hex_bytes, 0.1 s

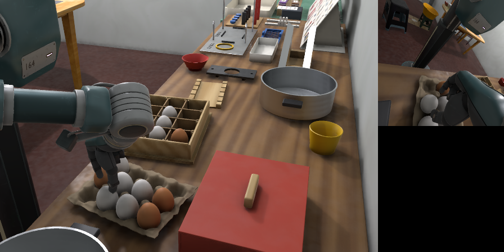R -166 479 611, 1 100 0, -60 0 80, 25, tips 15 19 124, 15 75 125, 6 43 74, -10 40 66, -22 39 59. Base. Camera 566, 0 50 86, 100 0 0

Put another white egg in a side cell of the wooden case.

80880684A800800800BCD800800800800800800800800800800800800800800800800800800
